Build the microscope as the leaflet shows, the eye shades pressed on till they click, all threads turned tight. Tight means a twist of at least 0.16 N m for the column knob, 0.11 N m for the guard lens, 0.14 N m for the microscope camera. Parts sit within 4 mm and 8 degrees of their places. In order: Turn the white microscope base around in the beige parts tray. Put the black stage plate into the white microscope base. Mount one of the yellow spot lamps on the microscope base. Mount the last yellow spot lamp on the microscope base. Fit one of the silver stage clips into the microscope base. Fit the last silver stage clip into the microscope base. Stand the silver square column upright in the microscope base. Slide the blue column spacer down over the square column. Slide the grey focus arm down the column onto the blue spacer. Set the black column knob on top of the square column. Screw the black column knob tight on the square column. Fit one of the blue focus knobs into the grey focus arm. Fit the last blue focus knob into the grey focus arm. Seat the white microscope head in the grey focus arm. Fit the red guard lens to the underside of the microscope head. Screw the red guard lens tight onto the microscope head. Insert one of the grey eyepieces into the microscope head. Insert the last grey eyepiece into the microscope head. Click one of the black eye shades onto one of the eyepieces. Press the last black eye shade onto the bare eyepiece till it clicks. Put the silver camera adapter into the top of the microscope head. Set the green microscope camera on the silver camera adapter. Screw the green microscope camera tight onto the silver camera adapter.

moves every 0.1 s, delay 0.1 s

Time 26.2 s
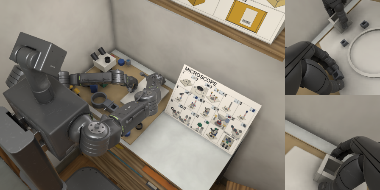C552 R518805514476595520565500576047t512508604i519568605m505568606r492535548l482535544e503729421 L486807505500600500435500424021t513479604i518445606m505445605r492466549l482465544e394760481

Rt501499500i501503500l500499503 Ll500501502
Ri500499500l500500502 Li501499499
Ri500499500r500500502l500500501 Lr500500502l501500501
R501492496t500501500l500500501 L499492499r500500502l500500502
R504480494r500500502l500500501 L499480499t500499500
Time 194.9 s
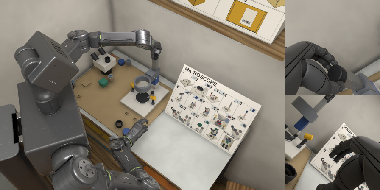C552 R499794431544575550544434561055t513506604i520573605m505573606r492534555l482532550e499742334 L517748513501600501445501417027t513480605i520439605m505441605r491466555l482467550e427706493

Lt501485496i499508499m500507498
Lt501484495i499508498m500508497l501500498
Lt501483495i499509498m500508497r500500498l501500498
Lt502482495i499510498m500510497r500500498
Lt502481494r500500498l500500498
Li499511498r500500498l500500498
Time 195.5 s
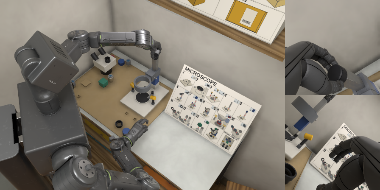C552 R499794431544575550544434561055t513506604i520573605m505573606r492534555l482532550e499742334 L517748513501600501445501417023t513478604i520441605m505443605r492466551l483467546e427706493

Lt502480493i499511497m500510496r500500498
L499499499500501500500t502479493r500500498l500500498
L499499498500507500500i498511497r500499498
L499498498500515500500t502477492i498512497m499511496l500499499
L500498498500520500500t502476491i498513496l500499499
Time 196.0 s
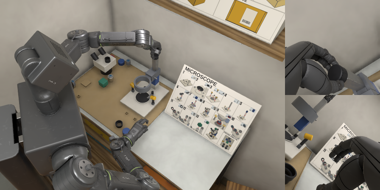C552 R499794431544575550544434561055t513506604i520573605m505573606r492534555l482532550e499742334 L517748513501600501441501419023t514478604i520441605m505443605r492466549l482467544e426706493

L499499499500522500500t501475490m500512495r500499499
L499499498500523500500t499475491i499514496l500499499
L499499498501523500500
L500498498501523500500t496476491m500511496r500499499
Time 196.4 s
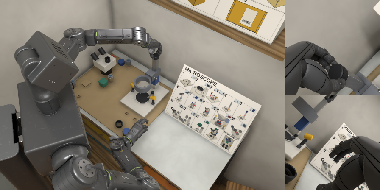C552 R499794431544575550544434561055t513506604i520573605m505573606r492534555l482532550e499742334 L517748513500600501422501437022t517477604i520440605m505444605r492465548l482466543e423704494

L500498498500522500500
L500498498500523500500
L499499498500522500500t494476491
L499499497500518500500
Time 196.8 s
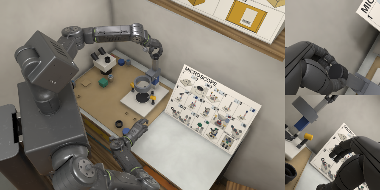C552 R499794431544575550544434561055t513506604i520573605m505573606r492534555l482532550e499742334 L517748513500600501409501459022t518477604i520440605m504444605r492464547l482465543e420703494

L499499497500513500500t492476491m501510496
L499498497500510500500
L499499498500498500500
Lt489476490i499516495
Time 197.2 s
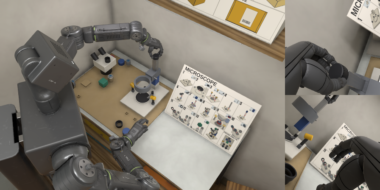C552 R499794432544575550544434561055t513506604i520573605m505573606r492534555l482532550e499742334 L517748513501600501404501473022t519477604i520439605m504445605r492464547l482465543e420702494

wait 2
Lt488476490i499516496
Lt494486496i500510498m501506498
Lt499497500i500502500m500501500
Lt500501500i500499500m500499500
Lt500501500i500499500m500498500
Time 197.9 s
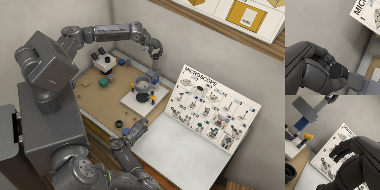C552 R499794431544575550544434561055t513506604i520573605m505573606r492534555l482532550e499742334 L517748513501600501405501468024t519478605i520439606m504444605r492464547l482465543e420703494

Lt499502500i500498500m500498500
Lt499502500i500498500m500497500
Lt498509500i500493500m500491500r500500501l500500501
Lt496509500i500491500m501488500r500501503l500501503
Lt496508500i500494500r500503504l501502504
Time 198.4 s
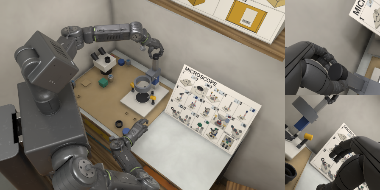C552 R499794431544575550544434561055t513506604i520573605m505573606r492534555l482532550e499742334 L517748513501600501405501468035t518483605i520433606m504437605r492464547l482465543e420703494

Lt496504500i500499500m501497500r500502505l501501505
R501497492e500501492 L499494499i500503500r500500504l500500503
R506493475499502502500e504502472 L499483499m500502500r500500503l500500502
R511488455497503504500 L494473501501499500500t499500500l500500501
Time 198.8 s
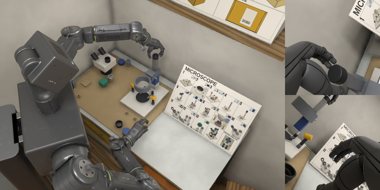C552 R500794430544575550544434561055t513506604i520573605m505573606r492534555l482532550e499742334 L517747513501600501405501468045t513489605i520431606m505431605r492466553l482467548e420702494

R516483439496505506500 L483469509501498500500i500501500r500500502l500500501
R518480431495506507500e519481438 L469475518500497500500l500500501
R519479427494508508500e517475437 L456489527
R519479427493508508500e514470437 L451502529500500500500
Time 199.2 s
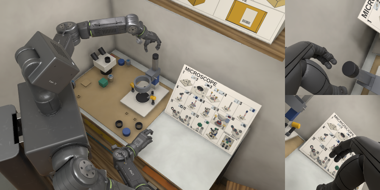C552 R505788410541580544552440561055t513506604i520573605m505573606r492534555l482532550e503740315 L511738517501600501406501466044t513489605i520432606m505432605r492466555l482467549e416698496

R519480427493509509500e509467436 L456508526500502500500
R520480427494508508500e505463436 L468506519
R520481428494508508500e499460437 L482503510
R519482433495507507500e495459443
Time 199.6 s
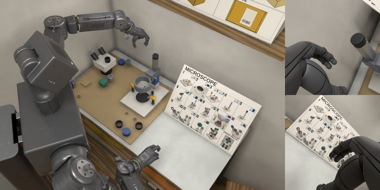C552 R511782385536587533563451560055t513506604i520573605m505573606r492534555l482532550e507729293 L497740526501600501405501467044t513489605i520432606m505432605r492466555l482467549e404690496

R515485445496505505500
R510489459498503503500
R505494477
R501497490499501501500
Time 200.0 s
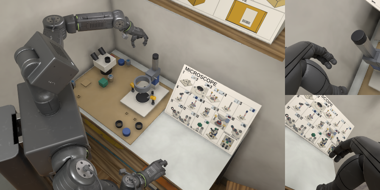C552 R516777367532590528569457558055t513506604i520573605m505573606r492534555l482532550e504716276 L496741526501600501405501468044t513489605i520432606m505432605r492466555l482467549e403689496

hold
R500500499
hold
hold
